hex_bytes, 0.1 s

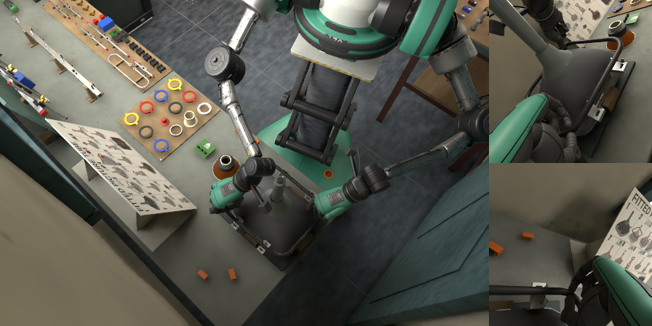R -60 1062 371, 0 100 -1, -95 0 -30, 0, tips 17 35 106, 19 56 108, 6 45 62, -10 43 56, -22 41 51. L 223 1067 375, 0 100 1, 96 0 28, 1, tips 18 -35 106, 19 -56 107, 6 -45 63, -10 -43 56, -22 -42 51. Base. Camera 1152, 0 90 44, 100 0 0

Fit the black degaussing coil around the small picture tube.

7FC7FE826800800800FF6800800800800800800800800800800800800800800800808807831800800800FFF800800800800800800800800800800800800800800800800800800
